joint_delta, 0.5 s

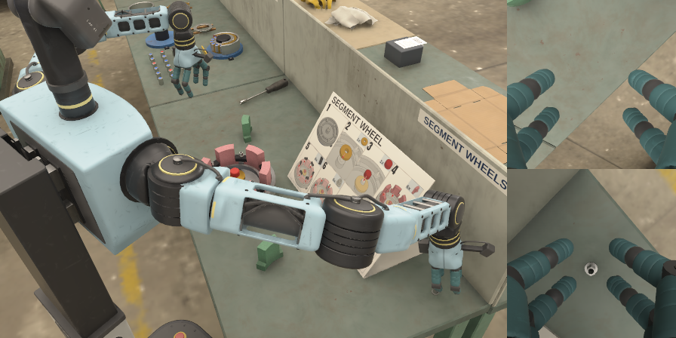R joints 79 68 -109 64 -97 57 -18, 484 -587 60, 9 -24 -97, -94 -34 0, 28, tips 19 -22 131, 19 22 131, -19 21 132, -19 -22 131. L joints 100 54 -99 92 96 -89 49, 514 277 247, 0 0 -100, -98 -19 0, 58, tips 19 37 131, 19 -37 131, -19 -37 131, -19 37 131. Torso joints 773. Base. Camera -199 -697 919, 53 55 -65, 68 -73 -7

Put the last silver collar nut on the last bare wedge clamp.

R453458497444516464517492t500505499i500495499m500494498r500505499 L500500500500500500500499t500500500i500500500m500499500r500500500 B500500500
